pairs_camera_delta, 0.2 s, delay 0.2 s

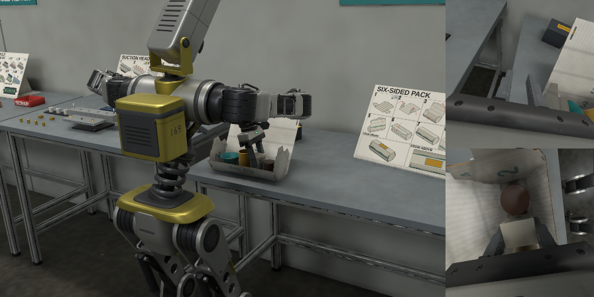R 132 45 1913, 27 95 18, -55 31 -78, 49. L -87 -72 2056, 50 21 84, 83 14 -53, 26. Base. Camera 1545, -6 -94 -33

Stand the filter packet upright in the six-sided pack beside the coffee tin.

R: position x=+0 y=+8 z=+3 rotation rx=+0.1 ry=+0.0 rz=+0.0 grip=-8 | L: position x=+0 y=+0 z=+0 | base forward=+0 left=+0 turn_left=+0.0
